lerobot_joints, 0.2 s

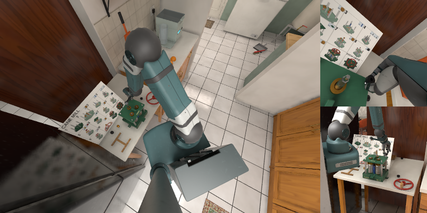R joints -26 36 128 -22 0, 489 222 200, 2 1 -100, 90 43 2, 12, tips 16 27 124, 15 63 126, 7 45 63. Torso joints 858. Base. Camera -2 151 929, 41 -15 -90, -35 -94 0
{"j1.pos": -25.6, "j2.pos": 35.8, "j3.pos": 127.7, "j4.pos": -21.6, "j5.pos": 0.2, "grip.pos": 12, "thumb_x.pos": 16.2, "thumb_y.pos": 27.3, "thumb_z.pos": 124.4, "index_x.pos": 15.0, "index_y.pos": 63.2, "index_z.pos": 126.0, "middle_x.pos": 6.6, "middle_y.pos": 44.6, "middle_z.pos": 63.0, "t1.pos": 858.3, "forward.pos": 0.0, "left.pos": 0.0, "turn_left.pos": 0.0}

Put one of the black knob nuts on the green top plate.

{"j1.pos": -25.5, "j2.pos": 37.2, "j3.pos": 127.3, "j4.pos": -22.6, "j5.pos": 0.2, "grip.pos": 0, "thumb_x.pos": 17.2, "thumb_y.pos": 39.8, "thumb_z.pos": 121.4, "index_x.pos": 16.7, "index_y.pos": 50.6, "index_z.pos": 122.6, "middle_x.pos": 6.6, "middle_y.pos": 44.7, "middle_z.pos": 63.0, "t1.pos": 858.3, "forward.pos": -0.1, "left.pos": 0.0, "turn_left.pos": 0.0}
